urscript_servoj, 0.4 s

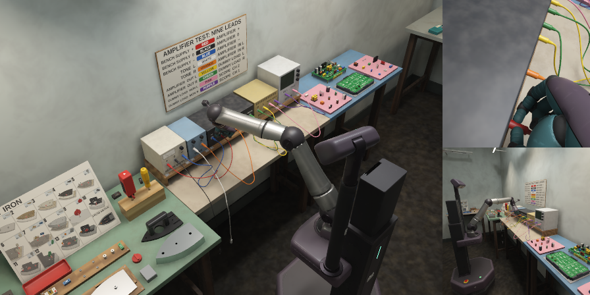R joints -7 39 16 49 -39 89 118, 681 70 907, 30 19 -94, -4 -98 -21, 0, tips 15 36 106, 19 55 109, 7 45 62, -10 43 56, -22 41 51. Torso joints 416. Base. Camera -492 981 2113, 60 -46 -65, -65 -75 -6
servoj([-0.1267, 0.6838, 0.2797, 0.8552, -0.6813, 1.5582, 2.0645])
rq_move(255)
set_thumb([0.015, 0.036, 0.106])
set_index([0.019, 0.055, 0.109])
set_middle([0.007, 0.045, 0.062])
set_ring([-0.010, 0.043, 0.056])
set_little([-0.022, 0.041, 0.051])
set_torso([0.416])
set_base([0.000, 0.000, 0.0000])

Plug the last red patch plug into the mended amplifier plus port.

servoj([-0.1368, 0.7137, 0.2769, 0.8047, -0.6863, 1.5692, 2.0529])
set_thumb([0.021, 0.056, 0.093])
set_index([0.024, 0.035, 0.094])
set_middle([0.007, 0.045, 0.063])
set_ring([-0.010, 0.044, 0.055])
set_little([-0.021, 0.041, 0.051])
set_base([0.000, 0.000, 0.0001])
